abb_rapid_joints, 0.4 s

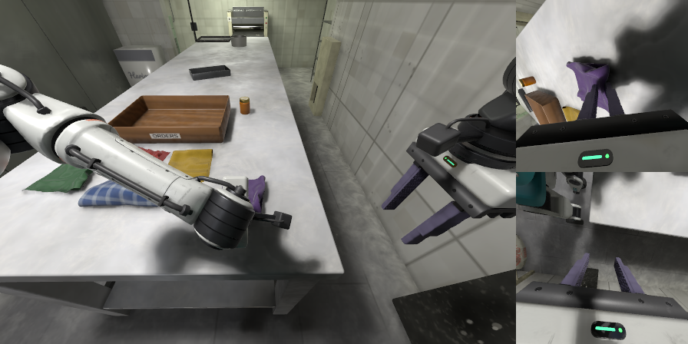R joints 113 70 -91 130 109 -100 -28, 320 -276 129, 0 0 -100, 100 0 0, 61. L joints 102 16 -111 129 54 -85 29, 423 44 26, 60 1 -80, -80 0 -60, 20. Torso joints 398. Base. Head 0 45. Camera 151 0 430, 71 0 -71, 0 -100 0
T_ROB_R: MoveAbsJ [112.6,70.2,-91.4,130.4,108.8,-100.0,-28.5], vmax, fine, tool0;
T_ROB_R: g_MoveTo 60.9;
T_ROB_L: MoveAbsJ [102.2,16.5,-111.0,128.9,54.1,-85.5,28.6], vmax, fine, tool0;
T_ROB_L: g_MoveTo 20.1;
Set_torso [398.2];
Set_base [0.0,0.0,0.0];
Set_head [-0.1,44.9];

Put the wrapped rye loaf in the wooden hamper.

T_ROB_L: MoveAbsJ [102.7,16.7,-110.4,129.1,54.9,-85.6,28.3], vmax, fine, tool0;
Set_head [-0.2,44.9];
